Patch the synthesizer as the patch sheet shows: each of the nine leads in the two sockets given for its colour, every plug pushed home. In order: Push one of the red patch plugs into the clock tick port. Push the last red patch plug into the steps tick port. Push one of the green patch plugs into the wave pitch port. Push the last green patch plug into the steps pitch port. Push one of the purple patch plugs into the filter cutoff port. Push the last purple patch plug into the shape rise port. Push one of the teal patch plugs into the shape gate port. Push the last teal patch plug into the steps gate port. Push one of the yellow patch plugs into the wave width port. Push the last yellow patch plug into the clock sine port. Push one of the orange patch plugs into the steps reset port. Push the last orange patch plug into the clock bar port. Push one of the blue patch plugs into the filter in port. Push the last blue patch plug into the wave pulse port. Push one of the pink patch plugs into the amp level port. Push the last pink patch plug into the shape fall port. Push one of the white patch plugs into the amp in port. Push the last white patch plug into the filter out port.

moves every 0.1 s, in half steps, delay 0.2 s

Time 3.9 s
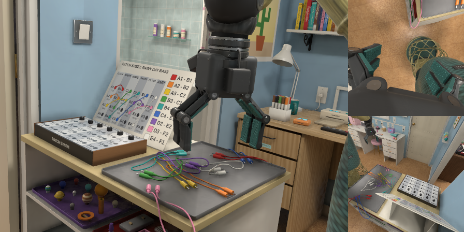C513 R523544392500600500594500533112e585452488

R502500510
R501500507
hold
R500502503500502500500
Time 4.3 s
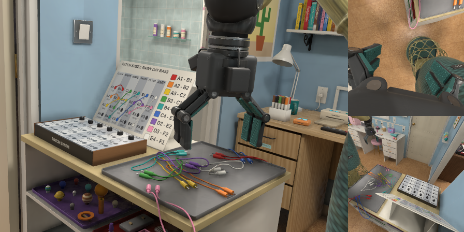C513 R523544393500600500595500531112e585451489

hold
R500500500
hold
hold
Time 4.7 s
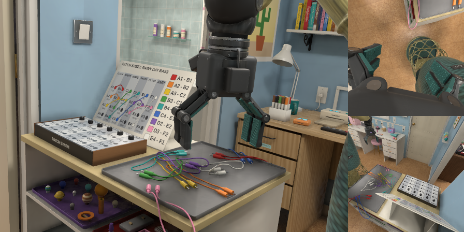C513 R523544394500600500595500531112e586451490

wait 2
R500502500e496492499
Re490484499
Re487478499
Re487474499
Re486474497
